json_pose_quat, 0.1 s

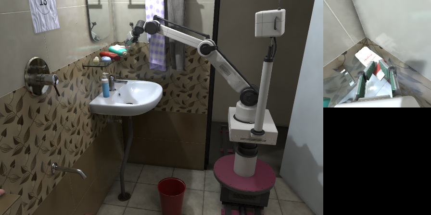R 991 -237 1187, 62 -49 -61, -62 -79 0, 14. Base. Camera 296 1839 1567, 18 -90 -40, -98 -19 -1
{"arm": {"position": [0.991, -0.237, 1.187], "rotation": [0.144, 0.848, -0.294, 0.417], "gripper": 0.014}, "base": [0.000, 0.000, 0.000]}

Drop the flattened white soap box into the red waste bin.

{"arm": {"position": [0.984, -0.214, 1.186], "rotation": [0.143, 0.849, -0.294, 0.414]}}
